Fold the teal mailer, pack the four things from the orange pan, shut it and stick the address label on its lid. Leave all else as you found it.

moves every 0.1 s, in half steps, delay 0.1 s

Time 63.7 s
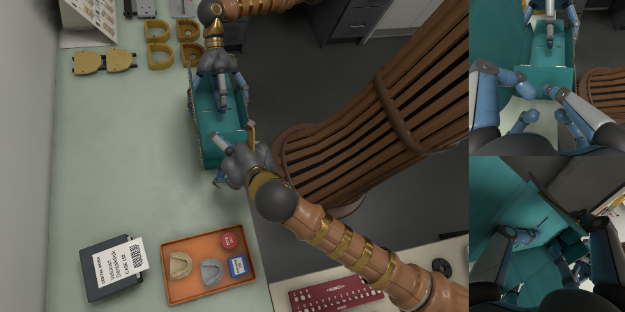C565 R508685373518560422514420442033t500468679i575494684m500520679r406502680e584647482 L516670331479569570559452565012t500498677i535500632m500466632r465500632e623615235

L500542514490504499500t500504502
Rt500500501r501497499 L501540506468504494500t500503502
Rr502495499 L502532502457504493500
Rt500499501r502494499 L502528500457502493500
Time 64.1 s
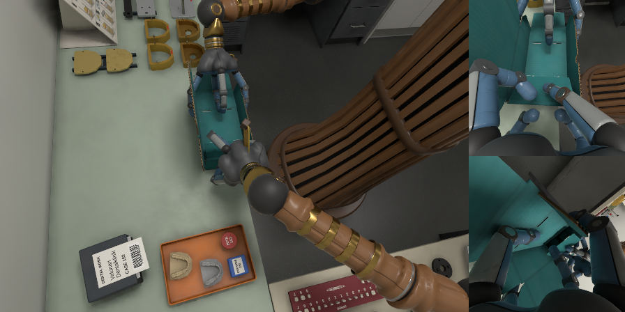C565 R508685373518560422514420442031t500469679i575494684m500520679r407500680e584647482 L516678333483577562559458569017t500503680i535500632m500466632r465500632e613610235

Rt500496501r501498500 L502532496t500499499
Rt500493500r500501500 L503538494498500502500t500498499
Rt500491500r500505501 L503540494514500504500t500496498e527532509
L502534496520500504500t500494497
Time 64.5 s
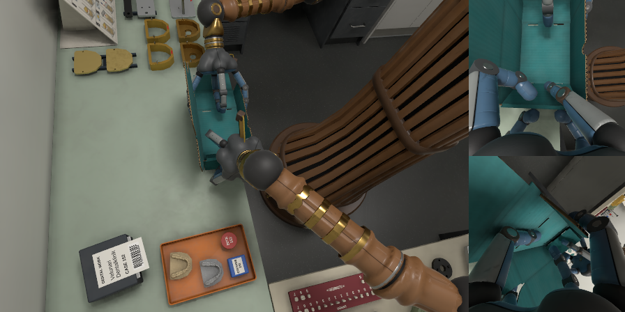C565 R508685373518559422514420442031t500470678i574494684m500520679r407498679e584647482 L516685333484583553559464573021t500506682i535500632m500466632r465500631e612610236

L502524496512500503500t500492496
Rt500497502r501501500 L503514494t500491496
Rt500495503r501502500 Lt500490495r500501501
Rt500494504r502502500 Lt500491495
